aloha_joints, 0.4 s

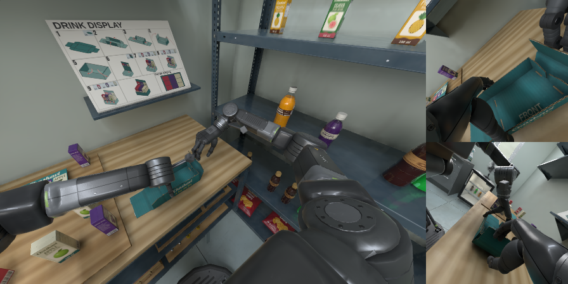R joints 57 56 -52 79 126 -82 -80, 455 -261 92, -3 34 -94, -6 94 34, 42, tips 15 18 124, 24 75 125, 7 76 124, -10 40 66, -21 39 59. L joints 87 5 -102 97 47 -84 103, 454 -75 38, -1 0 -100, -100 -6 1, 96, tips 15 19 119, 21 -110 122, 4 -109 124, -12 -117 116, -28 -107 100. Torso joints 309. Base. Head -34 40. Camera 78 -50 549, 62 -43 -66, -56 -83 2
[1.522, 0.086, -1.785, 1.694, 0.824, -1.470, 1.790, 1.00, 0.015, 0.019, 0.119, 0.021, -0.110, 0.122, 0.004, -0.109, 0.124, -0.012, -0.117, 0.116, -0.028, -0.107, 0.100, 0.994, 0.984, -0.914, 1.385, 2.200, -1.432, -1.393, 0.44, 0.015, 0.018, 0.124, 0.024, 0.075, 0.125, 0.007, 0.076, 0.124, -0.010, 0.040, 0.066, -0.021, 0.039, 0.059, 0.309, 0.000, 0.000, 0.000, -0.591, 0.692]

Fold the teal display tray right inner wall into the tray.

[1.523, 0.086, -1.784, 1.693, 0.825, -1.471, 1.789, 1.00, 0.015, 0.018, 0.119, 0.021, -0.110, 0.122, 0.004, -0.109, 0.124, -0.012, -0.117, 0.116, -0.028, -0.106, 0.100, 0.977, 0.937, -0.941, 1.482, 2.155, -1.321, -1.312, 0.44, 0.015, 0.018, 0.125, 0.023, 0.075, 0.125, 0.007, 0.076, 0.125, -0.010, 0.040, 0.066, -0.021, 0.039, 0.059, 0.309, 0.000, 0.000, 0.001, -0.590, 0.692]
